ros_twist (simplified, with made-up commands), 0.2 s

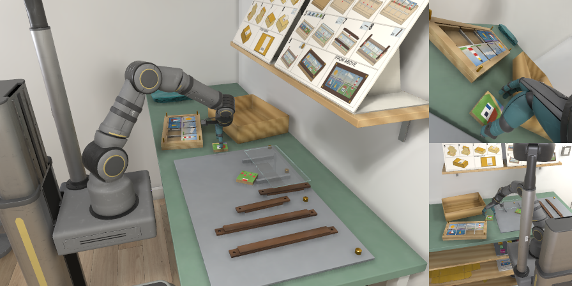R 466 260 35, 0 0 -100, 15 99 0, 68, tips 12 -1 105, 18 79 105, 3 79 105. Base. Camera 183 -892 631, 20 87 -45, 97 -24 -3

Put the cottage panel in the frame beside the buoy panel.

twist: {linear: {x: 0.003, y: 0.013, z: -0.048}, angular: {x: -0.02, y: -0.04, z: 0.00}}
gripper: {position: 0.068}
thumb: {thumb_x: 0.000, thumb_y: 0.000, thumb_z: 0.000}
index: {index_x: 0.000, index_y: 0.000, index_z: 0.000}
middle: {middle_x: 0.000, middle_y: 0.000, middle_z: 0.000}
cmd_vel: {linear: {x: 0.000, y: 0.000}, angular: {z: 0.00}}
